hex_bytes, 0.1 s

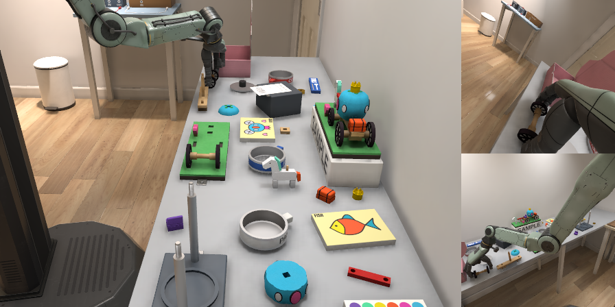R -71 521 1526, 1 100 1, 11 -1 99, 89, tips 20 2 149, 31 110 150, 8 109 150, -14 49 79. Base. Camera 558, 0 49 87, 100 0 0

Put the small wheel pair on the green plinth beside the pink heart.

8008008008008008004C48018128008007EF8008007ED800800800800800800800
